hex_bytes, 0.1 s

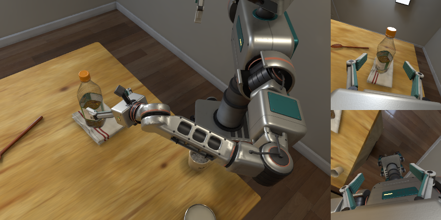R 161 519 938, 0 100 0, 9 0 100, 144. L -173 662 570, -68 43 59, 66 0 75, 120. Camera 877, 4 78 63, 100 -6 0

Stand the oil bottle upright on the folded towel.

80080080080080080000280A8017BA8008008002B3
